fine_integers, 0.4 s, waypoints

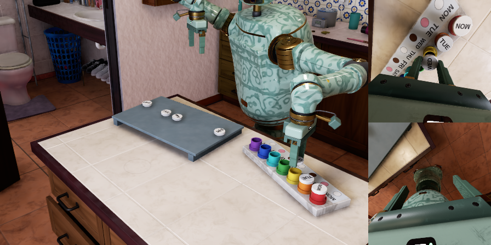R 354 -97 224, 0 0 -100, 0 -100 0, 110. L 347 665 98, 0 0 -100, 84 55 0, 38. Base. Camera 974 1478 701, -30 -84 -44, -94 34 -1
35443,-9668,22443,31408,11,-31,11000,34653,66512,9798,-14903,-27636,64,3756,0,0,0

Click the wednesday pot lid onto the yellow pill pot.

35445,-9672,22442,31408,11,-32,11000,34854,66538,7664,-14898,-27654,56,3357,-7,16,-1
